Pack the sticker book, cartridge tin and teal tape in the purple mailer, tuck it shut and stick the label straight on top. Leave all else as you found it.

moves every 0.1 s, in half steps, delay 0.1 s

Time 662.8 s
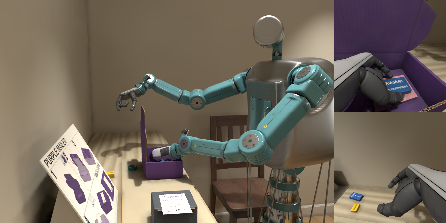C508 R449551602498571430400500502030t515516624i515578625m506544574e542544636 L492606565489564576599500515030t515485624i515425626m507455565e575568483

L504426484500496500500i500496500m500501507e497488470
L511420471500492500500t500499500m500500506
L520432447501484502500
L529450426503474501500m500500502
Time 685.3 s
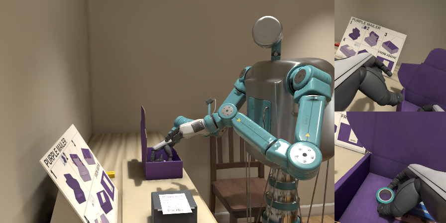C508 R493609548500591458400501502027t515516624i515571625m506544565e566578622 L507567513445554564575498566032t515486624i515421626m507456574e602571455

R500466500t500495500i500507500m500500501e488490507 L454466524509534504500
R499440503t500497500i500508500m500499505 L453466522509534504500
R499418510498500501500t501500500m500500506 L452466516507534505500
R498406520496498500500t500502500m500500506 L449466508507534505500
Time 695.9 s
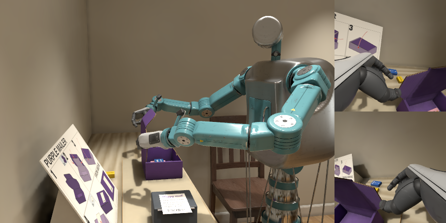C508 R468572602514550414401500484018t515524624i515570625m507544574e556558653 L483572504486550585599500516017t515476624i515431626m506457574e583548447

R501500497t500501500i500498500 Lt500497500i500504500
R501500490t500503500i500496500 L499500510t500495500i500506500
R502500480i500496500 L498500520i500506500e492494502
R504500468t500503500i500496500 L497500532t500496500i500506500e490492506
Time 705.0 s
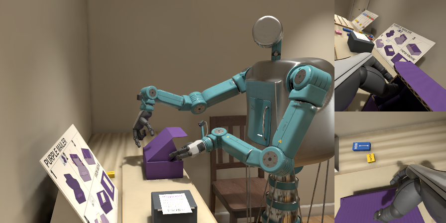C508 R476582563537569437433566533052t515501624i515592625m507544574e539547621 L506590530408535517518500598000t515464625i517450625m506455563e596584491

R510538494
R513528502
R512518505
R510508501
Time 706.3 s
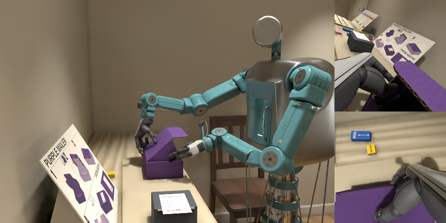C508 R480590562541568439435569532052t516501624i515592625m507544574e540549618 L506590530408536517518500598000t515465625i517449626m506455563e596584491

Lt500502500i499497501
Lt500505499i499492501m500500502
Lt500511499i498483500m500501506
Lt500507500i498481499
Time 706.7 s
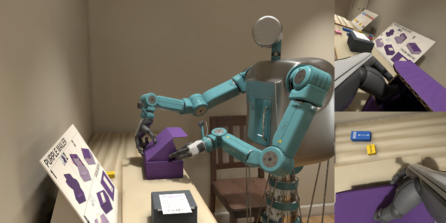C508 R480590562541568439435569532052t515501624i515592625m507544574e540549618 L506590531408536517519500598006t516471624i516443627m506456565e596584491

Lt500503500i499489498m500500506
Lt500497500i500498499m500499504
Lt500496500m500499503
Li500504500m500500502
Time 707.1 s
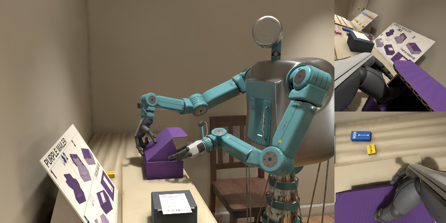C508 R480590562541568439435569532052t515501624i515592625m507544574e540549618 L506590531408536517519500598014t515473624i515433625m506456571e596584491

Li500502500m500500502
hold
Lm500500502
Rt498501500
L504500500
L512500500e501500495
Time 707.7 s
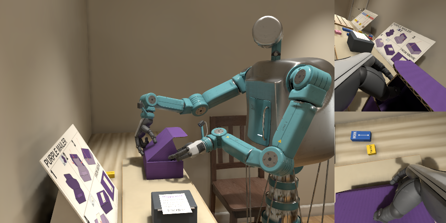C508 R480590562541568439435569532052t515501624i515592625m507544574e540549618 L506590531408536517518500598010t516471624i515435625m506456574e596584491

L529500502e511504491
L542498501e522508490
L550498490e532508479
L550496474e537506468
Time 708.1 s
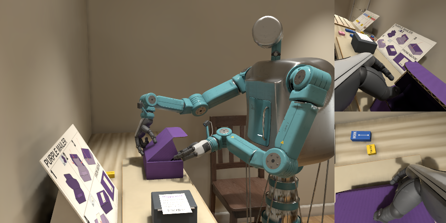C508 R480590562541568439435569532052t515501624i515592625m507544574e540549618 L513590531408536517519500598010t515471624i515435625m506456574e599584489

L539486452500502500500e547506457
L527472438500506500500e546502448
L516446452499510498500e525492447
L509424476498516497500e498486455
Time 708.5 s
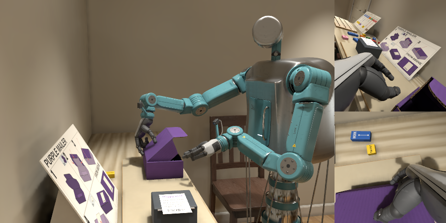C508 R480590562541568439435569532052t515501624i515592625m507544574e540549618 L521583520410537521523500597010t515471624i515435625m506456574e609585477

L505416509496522498500e477486476
Rt499501500 L500422537496526498500e464490498
L495436563498526497500e454494524
L492452583497526495500e450496542
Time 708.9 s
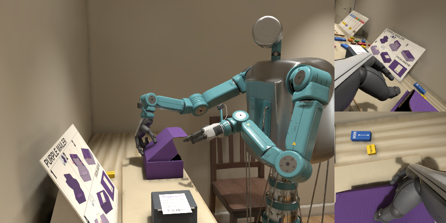C508 R480590562541567439435569532052t515501624i515592625m507544574e540549618 L521568527416540536539501592010t515471624i515435625m506456574e602583476

L492468595497528495500e449492548
L490480600497528495500e449488543
L489492601498528497500e454488545
L490500603498528497500e464490546
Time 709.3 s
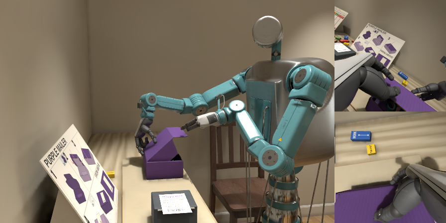C508 R480590562541568439435569532052t515501624i515592625m507544574e540549618 L520563548426544551557501582010t515471624i515435625m506456574e591580487

L489504598500526496500e471490546
L491504588500524496500e476490543
L494504566498518497500e483492531
L496504541499512498500
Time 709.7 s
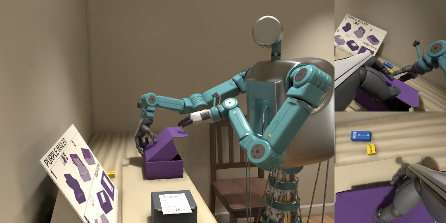C508 R480590562541568439435569532052t515501624i515592625m507544574e540549618 L518564565436546561569500573010t515471624i515435625m506456574e587579494

L497502518
hold
L500500500
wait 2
L501508502
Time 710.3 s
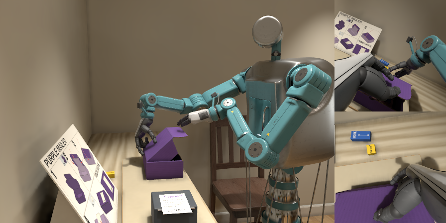C508 R480590562541567439435569532052t515501624i515592625m507544574e540549618 L518564569438547563571500570010t515471624i515435625m506456574e586578497

L504518502499502498500
R499502503501500502500 L506528506
R500502504 L504536507500502500500
R501502506501500502500 L501540506
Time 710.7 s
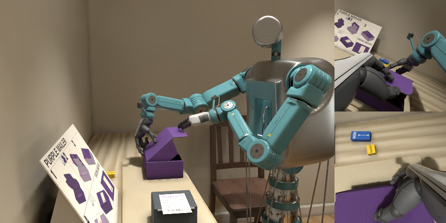C508 R479590562541568439434568532052t515501624i515592625m507544574e540549618 L519568570439547563572500569010t515471624i515435625m506456574e587579496

R501500506 L498540501e509506488
R500500504499500503500 L495540499e506502487
R499500503 L490540499e507502489
R499500503501500502500t501500500 L486538499i499499501e507502492
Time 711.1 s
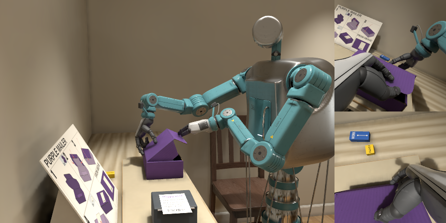C508 R480590563540568439434567532051t514502624i515592625m507544574e541550620 L518577570439547564572500569010t515471624i516437625m506456574e590581494

R499500503 L482538497
R499500503 L477536497i499497501
R499500503501500502500 L477534497i499495501
R503502501502498508500 L485530497i499494501
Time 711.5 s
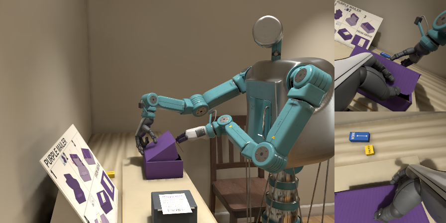C508 R480590563539569439433567533051t515502624i515593625m507544574e541550620 L515584570439547564572500569008t515471624i516440625m506456574e591581493

R504506500504494516500 L492526498i499493501
R509508500505492525500 L497522499i498492502
R512508500503492530500 L500518500i498491502
R513510502500494532500 L500514500i498491502
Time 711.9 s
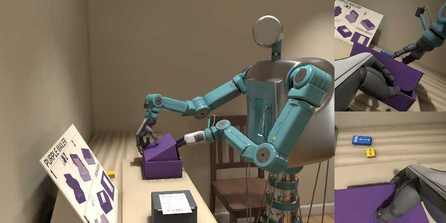C508 R480591564531576443423555532052t516502624i515593625m507544574e543554623 L514589570439547564572500569009t516471624i515439625m506456574e592582493

R514514501497498532500t498500500i500498500e530536545 L497508499
R513516499497500527500t496500500i500499500 L496502498i499492501
R512514498498500520500t494500500 Li499492501
Li499491501
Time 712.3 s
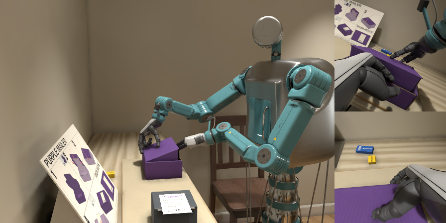C508 R482592564516580442413539530051t520502624i515592625m507544574e549561632 L515591570439548564572500569009t516471624i515437625m506456574e593582493

Rt492499500
Rt491498499
Rt490498499
R505512497t490495499i500501500 L496492498i499490501
Rt489494499i499502500 L504474491497500499500e490492490
R505510497t489493499 L508454482493500495500
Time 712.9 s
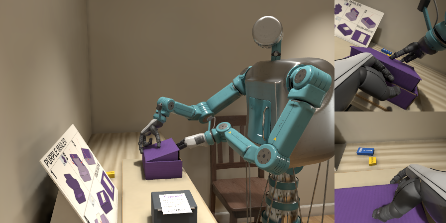C508 R482592564514580441412537530051t519503625i515593625m507544574e550562633 L515591570440548564572500569010t516471624i515437625m506456574e593582493

R503508498t489494498i500501500 L489442469490500490500
R502504499 L465444463488500486500i499494501
L444472470491502492500e456472491
Rt495500500 L440506484i500504500e468480493
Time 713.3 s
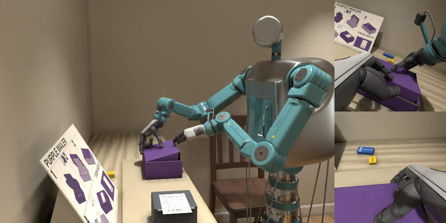C508 R482592564514580442412537530059t512495623i515595625m507544574e551562633 L513582564443556560572499569014t515471624i514429626m506456574e588579491

R501504502t497501500 L461536492i501507499e494496497
L487550498i501507499e511508499
R498486501t498502500 L504552500e518510499
R492462498t504502501 L507546500t498500500e516508500
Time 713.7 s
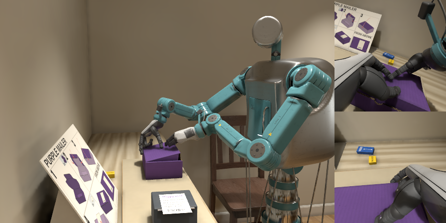C508 R482593564514580442412537530059t509496623i515595625m507544574e550562633 L505589562444557560573500568011t517471624i515434626m507456574e586578489

R489446497t506502501 L504532500
R492450498 L503520501t497500500
R495468499t503501500 L501510502t499500500
L501508502i499501500
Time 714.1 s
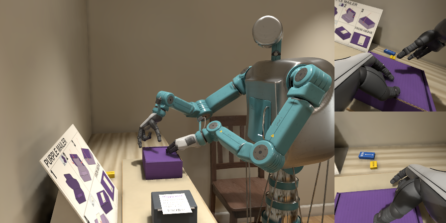C508 R481582564513580442412536530057t514498624i515595625m507544574e547558632 L505594562444557560573500568010t515471624i516435625m507456574e588579489

hold
hold
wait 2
R507494512498500508500t500507500i500494500 L500494500499500498500i499501500
R514488529494502517500t500513500i500488500 L501480497497502499500
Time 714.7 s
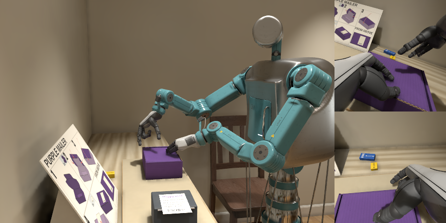C508 R481582564513580442412536530056t515498624i515595625m507544574e548558633 L505593562444557560573500568010t515471624i516436626m507456574e588579489

R525480552488504528500t500513500i500487500 L501460490495508507500i499501499
R537474569484506537500t500512500i500488500 L500452477491516517500
R544472576483506542500t500511500i500488500 L497460463485526527500i500499500e496478424
R543472575484506541500t500510500i500488500 L498472455481532532500t501500500i500499500e503472408
